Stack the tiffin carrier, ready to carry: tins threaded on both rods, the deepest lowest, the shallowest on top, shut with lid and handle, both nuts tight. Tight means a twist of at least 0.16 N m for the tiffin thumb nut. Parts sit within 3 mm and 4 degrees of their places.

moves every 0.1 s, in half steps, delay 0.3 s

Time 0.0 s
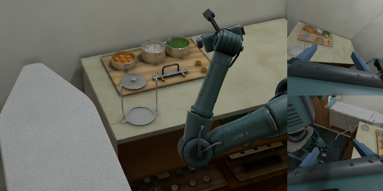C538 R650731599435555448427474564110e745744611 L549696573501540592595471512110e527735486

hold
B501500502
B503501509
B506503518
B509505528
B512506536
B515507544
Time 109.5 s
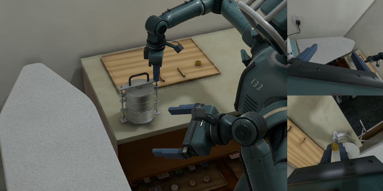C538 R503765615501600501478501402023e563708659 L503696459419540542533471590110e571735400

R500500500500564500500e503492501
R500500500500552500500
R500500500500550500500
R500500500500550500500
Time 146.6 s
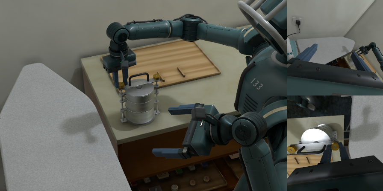C538 R470765602501600501408501461025e535726636 L503696459419540542533471590110e571736400

R500500500500560500514
R500500500500532500506
R500502500500510500500
hold
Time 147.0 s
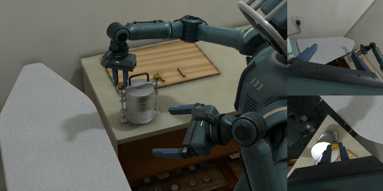C538 R470765602501600501407500536024e535727636 L503696459419540542533471590110e571736400

R500500500500492500500
R500500500500450500500
R500500500500408500500e499488503
R500500500500388500500
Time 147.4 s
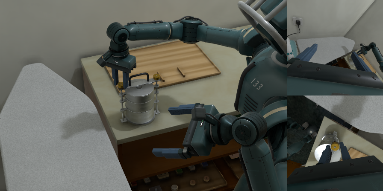C538 R470765602501600501413500549030e535727636 L503696459419540542533471590110e571736400

R500498500500384500500
R500500500500384500500
R500500500500384500500e499488503
R500500500500384500500
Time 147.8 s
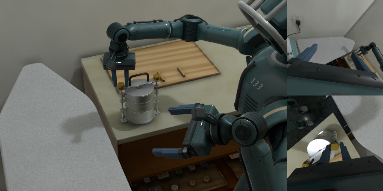C538 R470765602501600501400501494030e535726637 L503696459419540542533471590110e571736400

R500500500500386500500
R500500500502384499500
R500500500502384499500
R500500500500384500500e498490501
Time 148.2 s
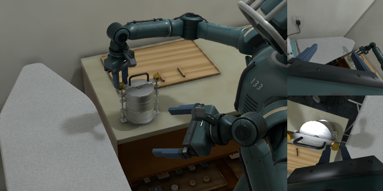C538 R470765602500600501441501419030e535724637 L503696459419540542533471590110e571736400

R500500500500384500500
R500500500500384500500
R500500500500384500500
R500500500500384500500e502490503
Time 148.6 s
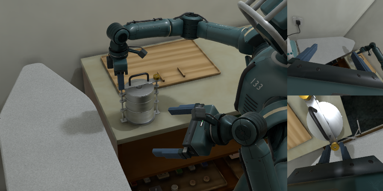C538 R470765602501600501524501403030e535723637 L503696459419540542533471590110e571736400

R500500500502384499500
R500498500502382499500
R500500500500382500500
R500500500500384500500
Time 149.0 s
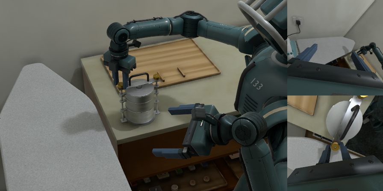C538 R470765602500600501589500455030e535722638 L503696459419540542533471590110e571736400

R500500500500384500500e501494502
R499500498500384500500
R500500500500388500500
R500502500500412500500
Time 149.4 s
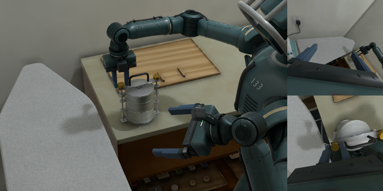C538 R470765602500600501591499541030e535721638 L503696459419540542533471590110e571736400

R500500500500440500470
R500500500500470500500
R500500500500490500500
hold
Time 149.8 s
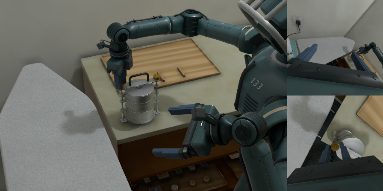C538 R470765602500600501535499594030e535720638 L503696459419540542533471590110e571736400

hold
R500500500500546500500e501494502
R500500500500592500500
R500500500500610500500
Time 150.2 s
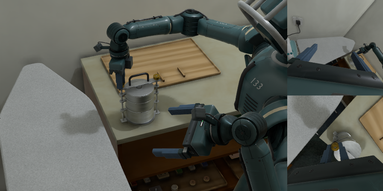C538 R470765602500600501522499598023e535720638 L503696459419540542533471590110e571736400

R500500500500610500500
R500500500500610500500
R500500500500610500500e500498500
R500500500500610500500
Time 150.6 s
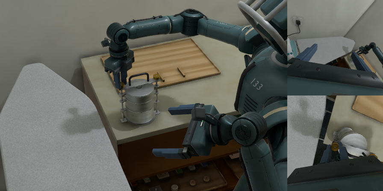C538 R470765602501600501569499572023e535720638 L503696459419540542533471590110e571736400

R500500500500608500500
R500500500500610500500
R500500500501610502500
R500500500501610502500
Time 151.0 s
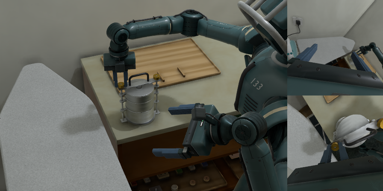C538 R470765602501600501600499498023e535721638 L503696459419540542533471590110e571736400

R500500500500612500500e504500502
R500500500501612502500
R500500500501610502500
R500500500498608501500
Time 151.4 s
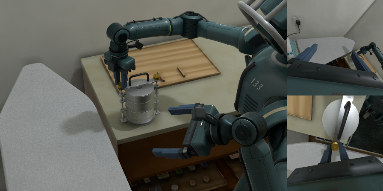C538 R470765602501600501567500425023e535723637 L503696459419540542533471590110e571736400

R500500500500610500500
R500500500501610502500e500502500
R500500500501604502500
R500500500500584500500
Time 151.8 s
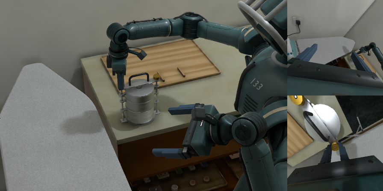C538 R470765602501600501490501401023e535724637 L503696459419540542533471590110e571736400

R500500500500564500500
R500500500500552500500
R500500500500550500500
R500500500500550500500
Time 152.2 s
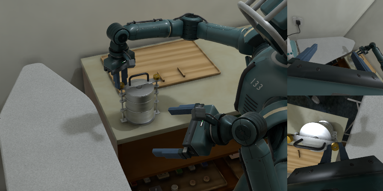C538 R470765602501600501425501434023e535725637 L503696459419540542533471590110e571736400

R500500500500546500500
R500500500501530502500
hold
R500500500500500500500
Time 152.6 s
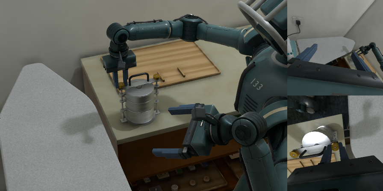C538 R470765602501600501406501467023e535726636 L503696459419540542533471590110e571736400

hold
R500500500500498500500
hold
hold
